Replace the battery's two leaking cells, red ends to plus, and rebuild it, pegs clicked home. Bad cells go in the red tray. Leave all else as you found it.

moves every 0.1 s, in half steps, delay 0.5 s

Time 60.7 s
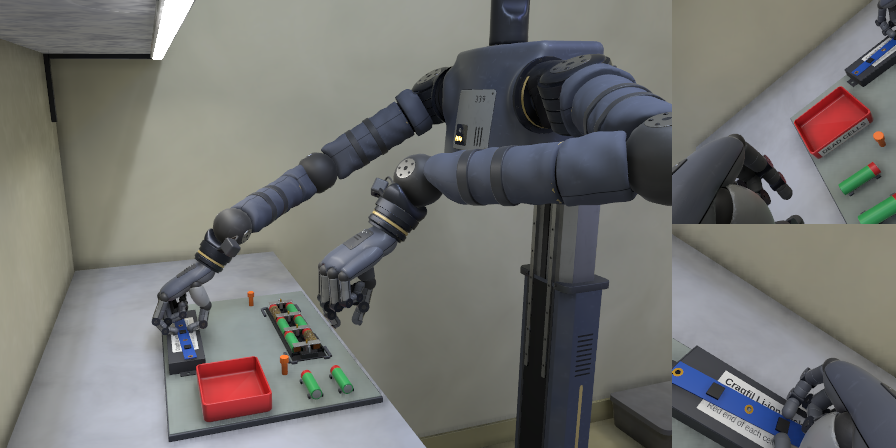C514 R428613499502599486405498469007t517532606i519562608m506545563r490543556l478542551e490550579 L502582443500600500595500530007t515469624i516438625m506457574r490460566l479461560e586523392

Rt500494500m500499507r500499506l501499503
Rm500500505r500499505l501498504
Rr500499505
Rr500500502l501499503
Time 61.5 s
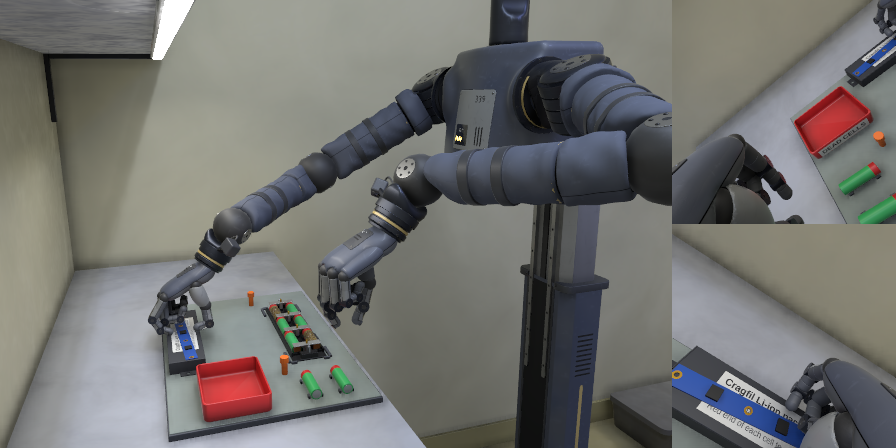C514 R428613499502599486405498469022t517520606i517570608m506543573r490540564l478540557e490550579 L502582443500600500595500530007t515469624i516438625m506457574r490460566l479461560e586523392

R503472497t500501500i499500499
R523462492t499492502i498509501
R555472486t498490505i498512505
R583490481498500499500e507510542
R595500478
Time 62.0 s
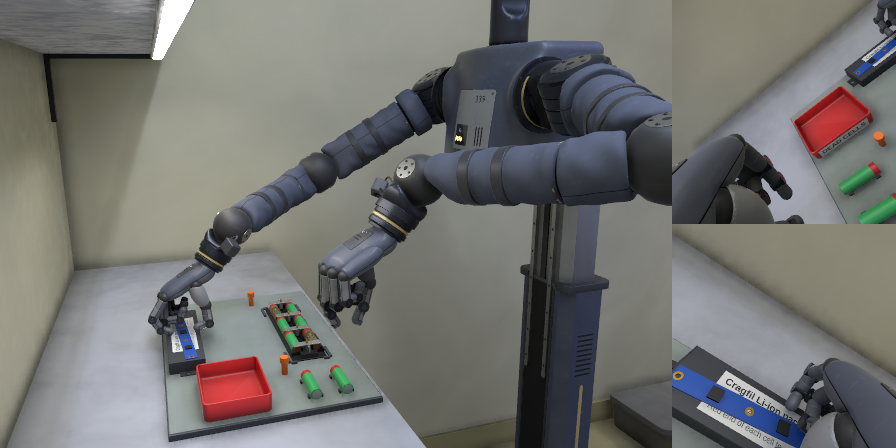C514 R428613499502599486405498469022t517520606i517570608m506543574r490540566l478539559e490550579 L502582443500600500595500530007t515469624i515438625m506457574r490460566l479461560e586523392

R600504475499502497500i500501501
R603506474
R601506474499500497500
R600506475e516520515
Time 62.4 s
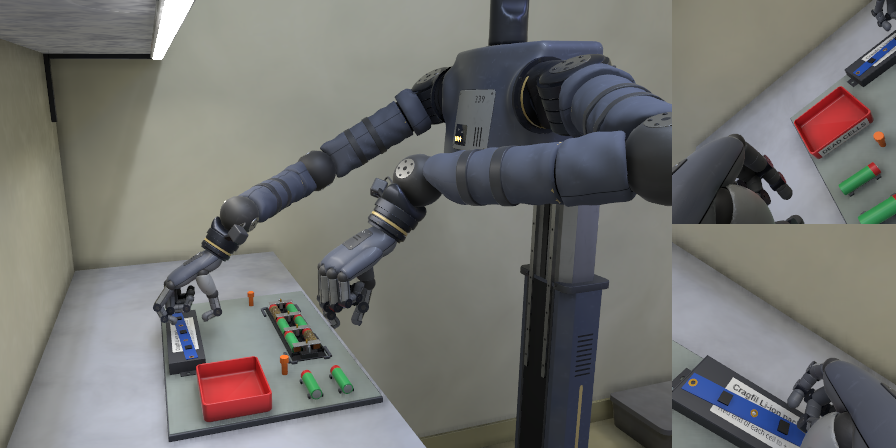C514 R433607497502599486405498469031t516515609i516578610m506543574r490540566l478539560e490549582 L502582443500600500595500530007t515469624i516438625m506457574r490460566l479461560e586523392

R600506477499500497500e513518510
R596506476
R580504478501500498500
R560504485501500498500
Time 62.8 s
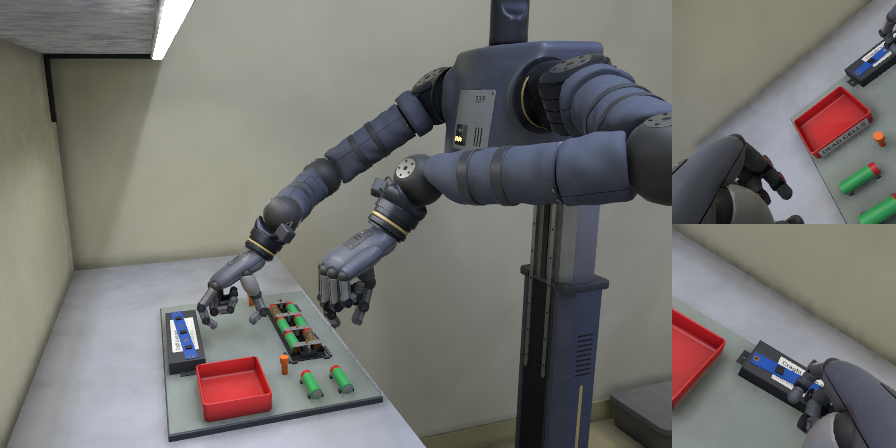C514 R455607493503599484405498470037t515511612i515582613m506543574r490540566l478539560e494554584 L502582443500600500595500530007t515469624i515438625m506457574r490460566l479461560e586523392

R536504491
hold
hold
hold
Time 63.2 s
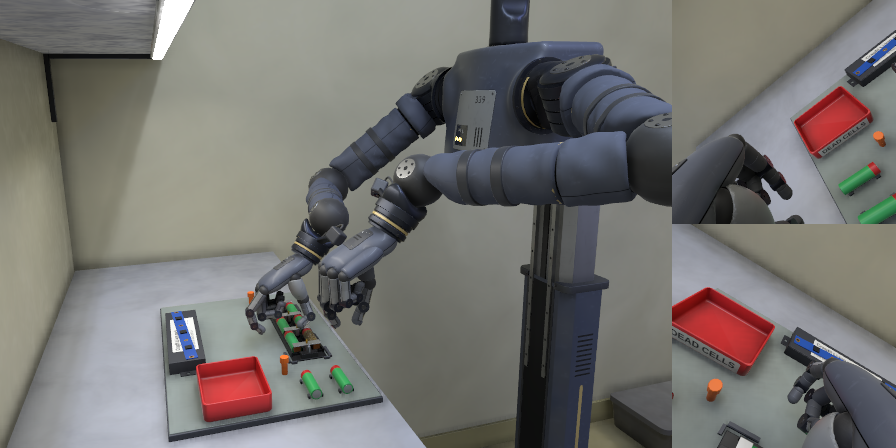C514 R477607488504599483404499470037t515511612i515582613m506543574r490540566l478539560e498560582 L502582443500600500595500530007t515469624i516438625m506457574r490460566l479461560e586523392

hold
hold
R501516496
R501528496501498498500
